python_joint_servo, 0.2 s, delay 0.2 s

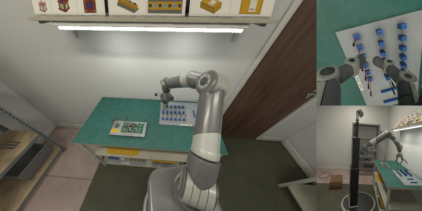R joints 27 49 40 89 -58 60 40, 698 -10 172, 10 -5 -99, 88 -46 11, 13, tips 0 -19 176, 30 124 157, 0 17 178, -30 124 157. Torso joints 826. Base. Head -7 46. Camera 20 147 896, 69 -9 -72, -12 -99 0
arm.servo_j([0.463, 0.847, 0.692, 1.559, -1.016, 1.048, 0.692])
arm.gripper.move(0.013)
arm.move_thumb(0.000, -0.019, 0.176)
arm.move_index(0.030, 0.124, 0.157)
arm.move_middle(0.000, 0.017, 0.178)
arm.move_ring(-0.030, 0.124, 0.157)
torso.move(0.826)
base.move(0.000, 0.000, 0.000)
head.move(-0.123, 0.799)

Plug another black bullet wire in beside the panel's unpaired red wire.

arm.servo_j([0.609, 0.952, 0.732, 1.425, -1.044, 1.084, 0.211])
